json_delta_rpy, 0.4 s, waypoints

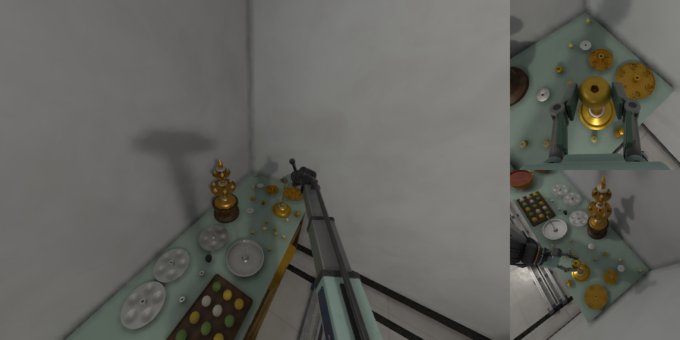R 848 492 278, 48 60 -65, 78 -62 0, 46. Base. Camera 31 216 909, 71 43 -56, 52 -85 0

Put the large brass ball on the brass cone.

{"arm": {"position": {"x": -0.1, "y": 0.3, "z": -115.2}, "rotation": {"roll": 0.0, "pitch": -0.1, "yaw": 0.0}, "grip": 0.35}}
